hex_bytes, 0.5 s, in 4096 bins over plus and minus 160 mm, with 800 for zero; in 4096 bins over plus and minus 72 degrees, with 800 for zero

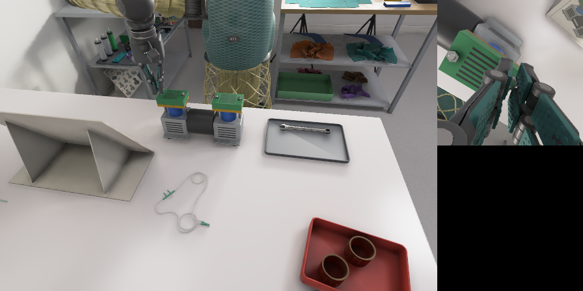R -210 402 672, 0 100 0, -99 0 -13, 8. Base. Camera 603, -4 71 71, 100 5 0

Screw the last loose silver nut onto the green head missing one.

7CA7F382D7FF8057EEFFC800800800
